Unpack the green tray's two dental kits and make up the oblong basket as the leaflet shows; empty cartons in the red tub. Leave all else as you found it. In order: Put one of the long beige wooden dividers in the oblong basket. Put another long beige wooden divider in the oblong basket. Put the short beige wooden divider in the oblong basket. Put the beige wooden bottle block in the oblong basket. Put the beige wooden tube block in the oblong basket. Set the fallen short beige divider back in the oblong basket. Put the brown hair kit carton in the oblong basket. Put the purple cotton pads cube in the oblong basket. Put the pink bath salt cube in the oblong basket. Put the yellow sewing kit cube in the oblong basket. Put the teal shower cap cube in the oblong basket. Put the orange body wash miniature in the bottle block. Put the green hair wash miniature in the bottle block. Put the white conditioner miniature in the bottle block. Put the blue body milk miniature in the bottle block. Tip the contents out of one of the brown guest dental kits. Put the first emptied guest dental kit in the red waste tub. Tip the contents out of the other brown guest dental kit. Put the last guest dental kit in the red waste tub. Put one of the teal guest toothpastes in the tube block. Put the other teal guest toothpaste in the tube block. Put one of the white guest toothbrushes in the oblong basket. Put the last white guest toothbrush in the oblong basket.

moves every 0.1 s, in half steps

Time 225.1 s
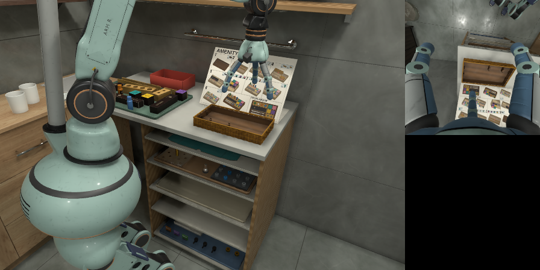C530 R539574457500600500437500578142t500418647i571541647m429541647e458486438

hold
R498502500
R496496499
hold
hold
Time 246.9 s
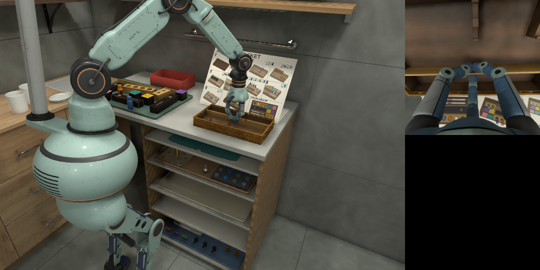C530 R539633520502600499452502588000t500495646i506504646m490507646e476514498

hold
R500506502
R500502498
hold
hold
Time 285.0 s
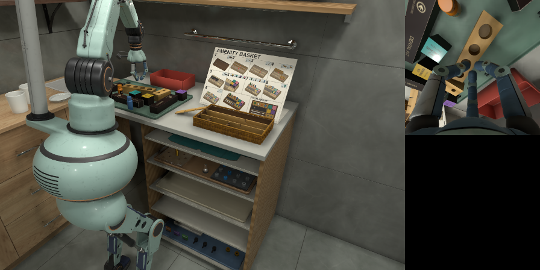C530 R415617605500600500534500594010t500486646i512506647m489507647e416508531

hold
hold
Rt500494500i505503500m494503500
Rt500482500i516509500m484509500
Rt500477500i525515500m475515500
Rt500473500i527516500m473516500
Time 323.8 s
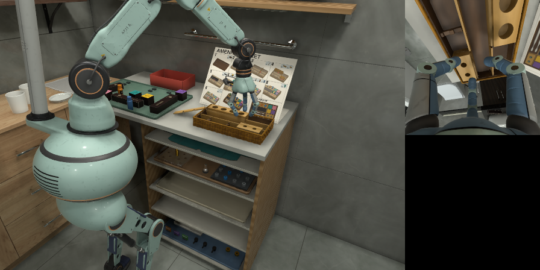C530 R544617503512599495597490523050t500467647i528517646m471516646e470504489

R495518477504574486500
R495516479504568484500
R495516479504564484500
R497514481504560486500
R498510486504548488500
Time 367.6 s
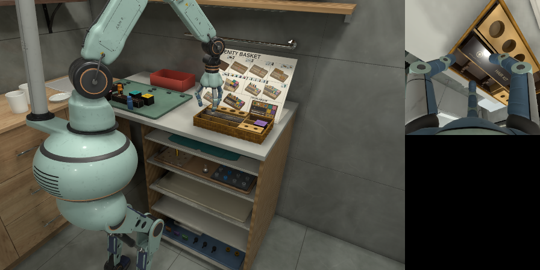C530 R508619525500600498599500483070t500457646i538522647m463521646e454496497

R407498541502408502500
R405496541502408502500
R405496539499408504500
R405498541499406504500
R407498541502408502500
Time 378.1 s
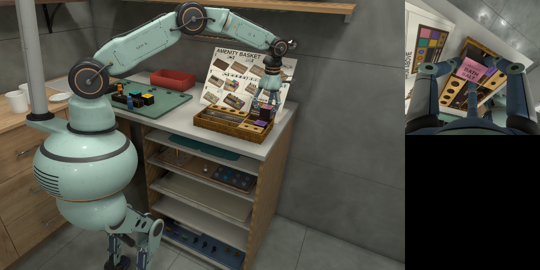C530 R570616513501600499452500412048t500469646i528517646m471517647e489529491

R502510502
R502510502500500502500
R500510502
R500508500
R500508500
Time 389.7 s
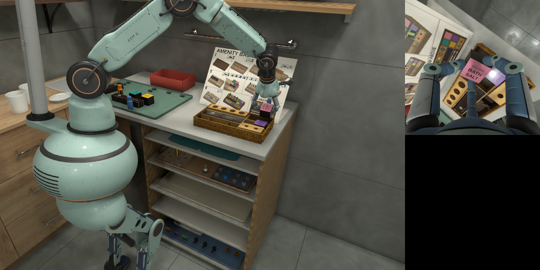C530 R570614513519591536457540419041t500476645i528513647m472514647e482515481

R503502507478500511500
R503502508478500511500
R505504509476500513500i489498498
R505504507476500511500
R503504507478502511500i489498497
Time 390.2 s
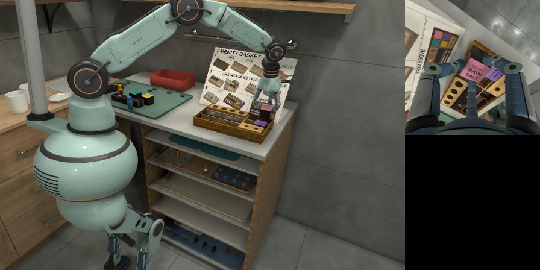C530 R571615514509598515454517413041t500476645i528513647m472514647e486521487

R503502507478502511500
R503502507478500511500
R503502507482500510500
R502502502489500504500
hold
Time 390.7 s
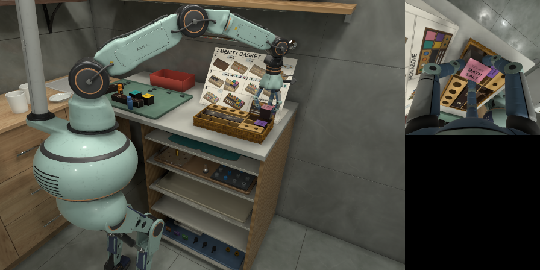C530 R571616515501600500452501412041t500476645i528513647m472514647e490531491

hold
hold
Rm511498497
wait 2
R502504502
R501508504
R500510502500498502500
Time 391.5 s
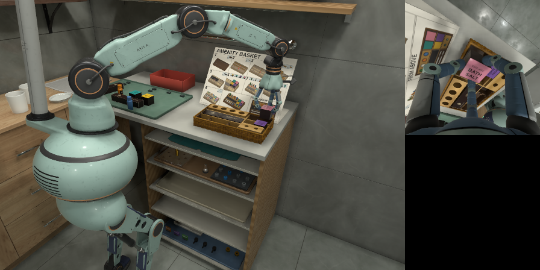C530 R571617515501600500452501412041t500476645i528513647m472514647e490532492

R500512500
R500514500500500500500
R500512500
hold
hold
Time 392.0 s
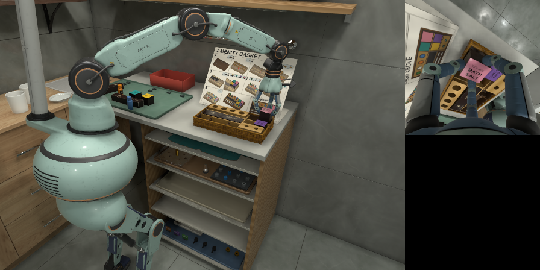C530 R571620515501600500453500412041t500476645i528513647m472514647e491533492

hold
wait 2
R500502500
R500506500
R500508500
R498508500
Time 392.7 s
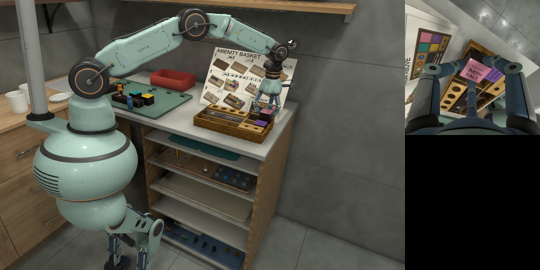C530 R571621515501600500453500412041t500476645i528513647m472514647e491534492

R498510500
R500510502
R500508502
R500508500
R500510498
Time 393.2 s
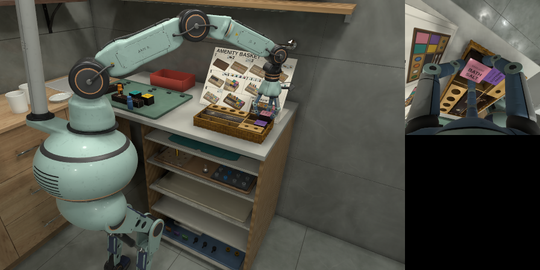C530 R571624515501600500453500412041t500476645i528513647m472514647e491534492

R500510500
R500508500
R500508500
R500508500
R500504500
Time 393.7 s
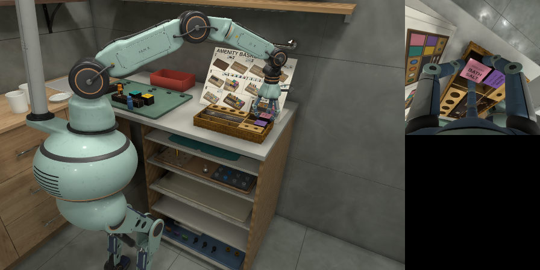C530 R571626515501600500453500412041t500476645i528513647m472514647e492536492

Rt500501500
hold
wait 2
Rt500501500i494499499m506499499
Rt500500499i499500500m501500500
Rt500498500i502501500m498501500
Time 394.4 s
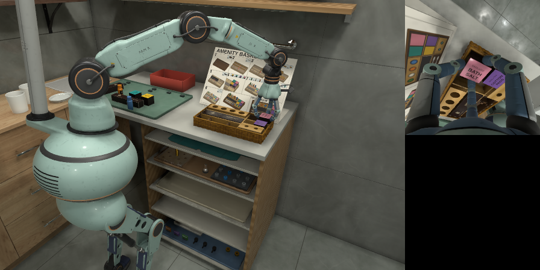C530 R571626515501600500453500412042t500476645i529513647m471514647e492536492

Rt500495500i503502500m497502500
Rt500488501i508506499m492505499
Rt500488501i506506499m494505499
Ri503504500m498503500
Ri499501500m501501500
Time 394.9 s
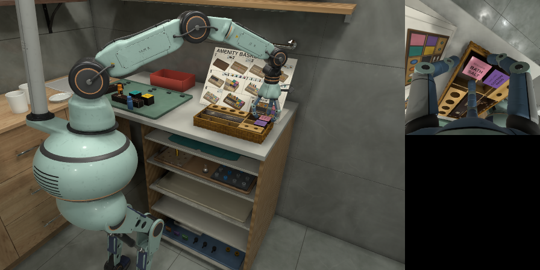C530 R571626515501600500453500412062t500463646i535519647m464519647e492536492

Rt500498500
Ri499500500
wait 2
R485482506500496500500t500496500i503502500m497502500
R468466513500490500500
R438466525500480500500
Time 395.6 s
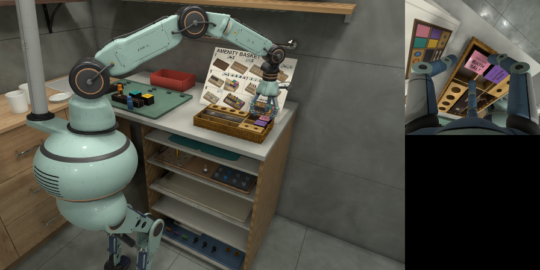C530 R569624516501600500455501411065t500459646i535520647m464520647e489530493

R412474536500472500500
R397482541500468500500
R391488542498466502500
R390492544498466502500
R386494546500466502500
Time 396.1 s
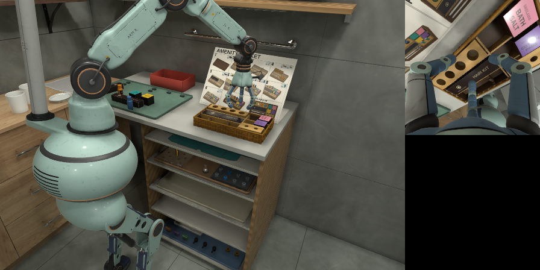C530 R540618528502600500485500401069t500457646i537521647m463521647e471510498

R384496546500466502500
R388496546500464502500
R390496546500464502500
R388496546500466502500
R386496546499466504500
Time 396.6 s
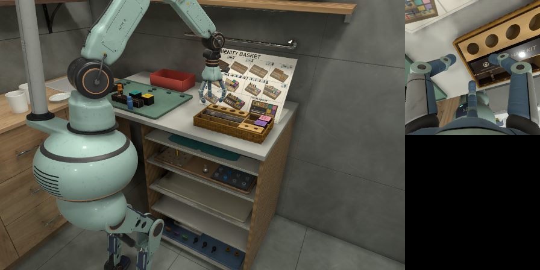C530 R509617540502600500519499402069t500457646i537521647m463521647e454498502

R388496544499466504500
R386498546502464502500
R390498544502466502500
R390496546500466502500
R390496546500466502500
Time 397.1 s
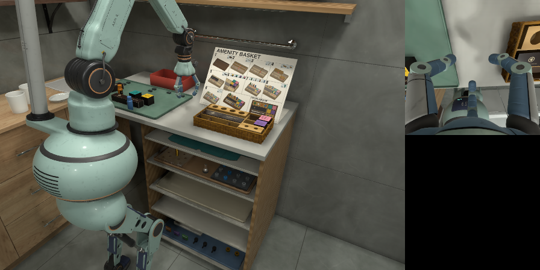C530 R478616553501600500550499413069t500457646i537521647m463521647e439492504

R388496546500466502500
R388496546500464502500
R395498543500466502500
R397500543502468502500
R407502539502472502500
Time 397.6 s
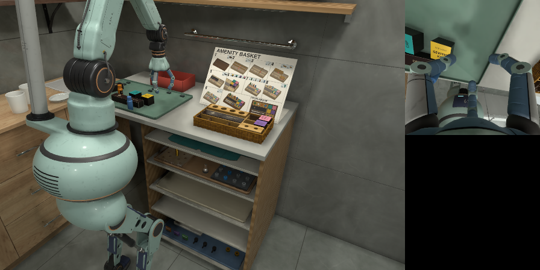C530 R448615565501600500575499434069t500457646i537521647m463521647e428491507

R420504535500476502500
R439504527500482502500
R455502520502486502500
R478502509502492502500
R493500503
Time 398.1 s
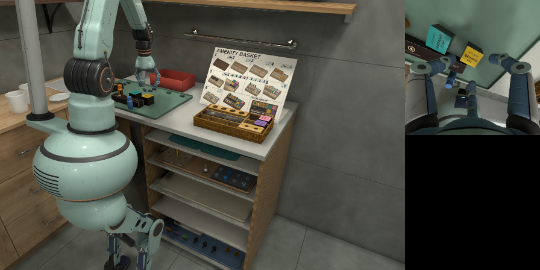C530 R432616571501600500585500447069t500457646i537521647m463521647e423492510

hold
hold
hold
R500518500
R500538500
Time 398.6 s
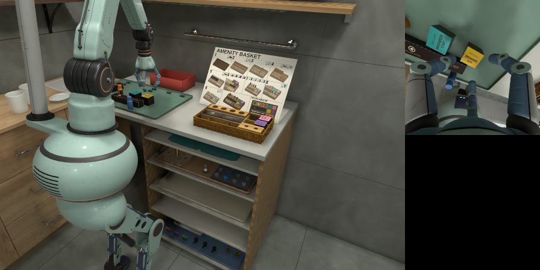C530 R432617571500600500585500447069t500457646i537521647m463521647e423492511

R500548502
R500550502
R500542500
R502530500
R500516500
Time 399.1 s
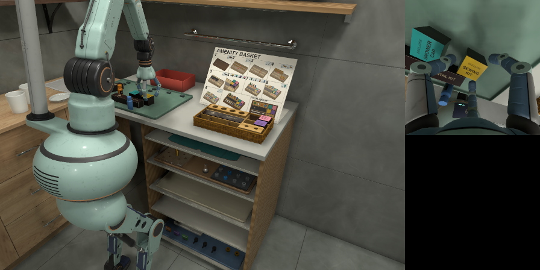C530 R433629571500600500585500447069t500457646i537521647m463521647e425498519

R500506500
hold
hold
hold
Rt500511500i489494500m511494500
hold
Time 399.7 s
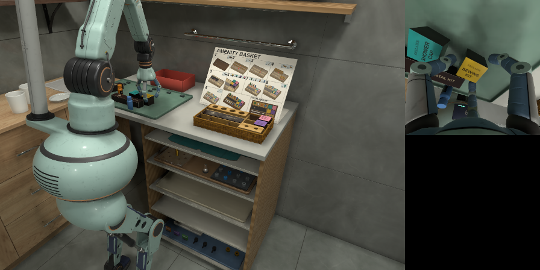C530 R433630571500600500585500447065t500460646i535520647m465520647e425498519

Rt500512500i489494500m511494500
Rt500511501i490494500m510494500
Rt500501499i496498498m505498498
Rt500503498i492496496m508496496
hold
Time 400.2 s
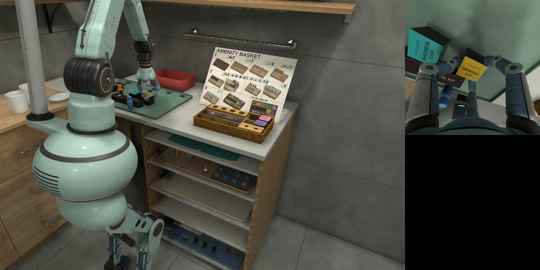C530 R432630571500600500585500447048t500468647i528515647m472515647e425498519

Rm507497497
Ri493498498
hold
hold
R509484493
R524472485
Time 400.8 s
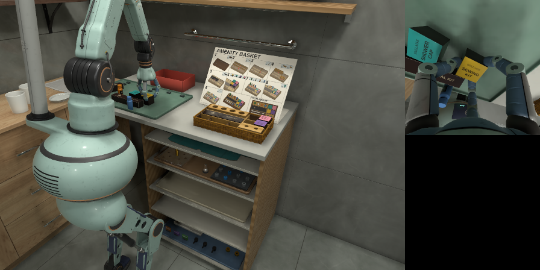C530 R433628571500600500585500447048t500468646i528516646m471515646e425497518

R553470471
R579478459
R598482450500498500500
R605486445
R607486443
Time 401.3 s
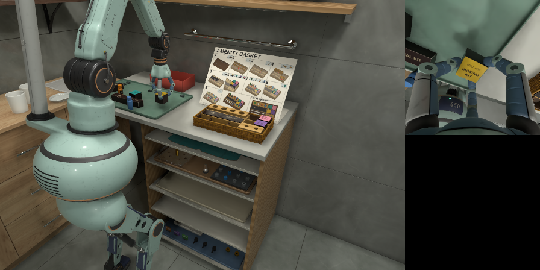C530 R452623561500600501585501448048t500468646i528516646m471515646e433493508

R610488441
R612488442498498498500
R609486443
R612486442
R609488443
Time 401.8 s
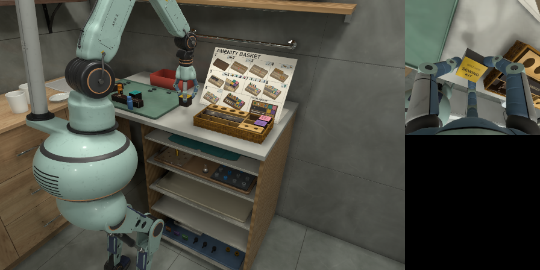C530 R485619543500600501586501449048t500468646i528516646m471515646e443493501

R609490443
R612492442
R609496443498498498500
R611498444m508498498
R612498442
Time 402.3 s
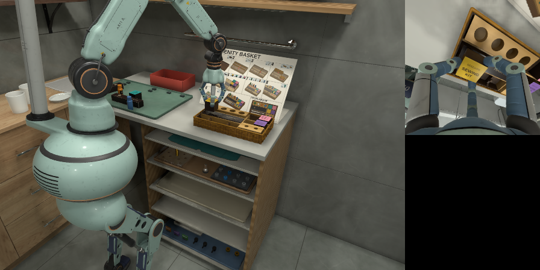C530 R513617529500600500586500449048t500468646i528516646m471515646e457498497

R607498443
R603498446500498498500
R596498450
R588498454
R579500459
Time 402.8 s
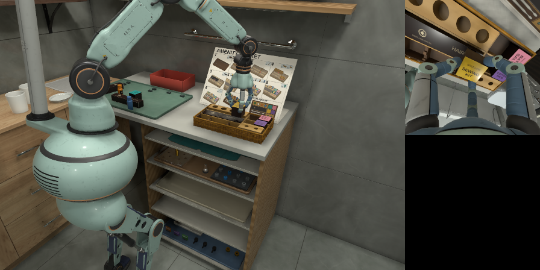C530 R543616513500600501587500450048t500469646i528516646m472516646e472508492

R564500467
R544498478
R524498489
R507500497
hold
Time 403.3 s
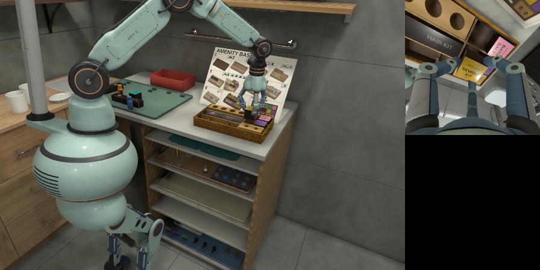C530 R554616508501600500587500450048t500469646i528516646m472516646e478513489

hold
hold
R498502500
R496504501
R496504501
R498506502
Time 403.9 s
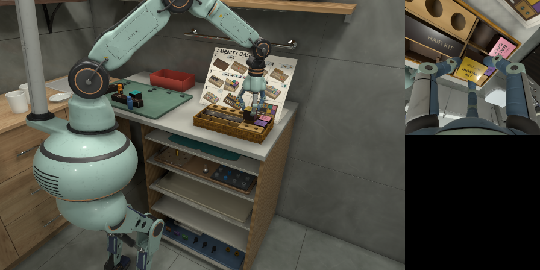C530 R553617508501600500587499450048t500469646i528516646m472516646e478513489

R500506500
R500508500
R500510500
R500510500
R500508500
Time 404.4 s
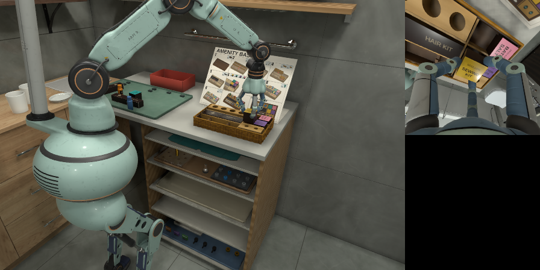C530 R553619508501600500587499450048t500469646i528516646m472516646e479514489

R500508500
R500508500
hold
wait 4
R502502500
R502506500502498502500
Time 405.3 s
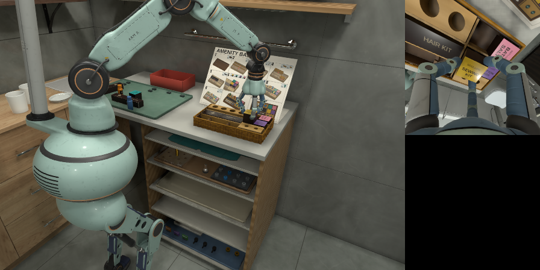C530 R553620508501600500587499450048t500469646i528516646m472516646e479514490

R500508500
R500510498
R500510500
R498508500
R498508500
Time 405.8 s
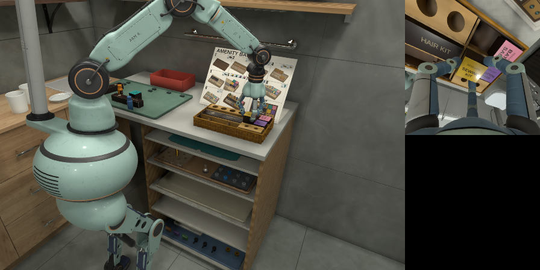C530 R553623508500600501587501451048t500469646i528516646m472516646e481516490

R500508500
R500510502
R500510502
R500508500
hold
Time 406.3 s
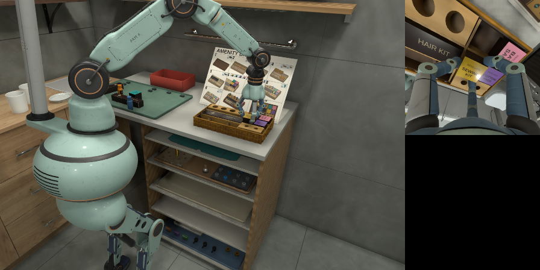C530 R553625508500600501587501451048t500469646i528516646m472516646e481517490

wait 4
Rt500502499i496499499m503499499
Rt500499500i499500500m501500500
Rt500498500i502501500m498501500
Rt500496500i504502500m497502500
Rt500494500i505503500m495503500
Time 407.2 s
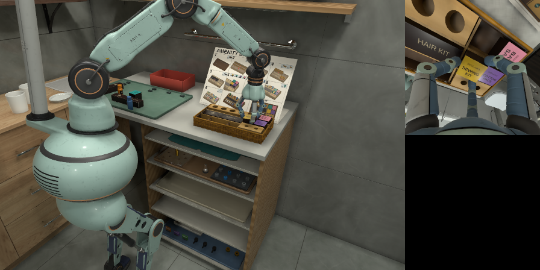C530 R553625508500600501587501451053t500466646i530517647m469517646e481517490

Rm496503500
Rm498502500
hold
hold
hold
R496484501500496500500t500495500i503503500m497502500
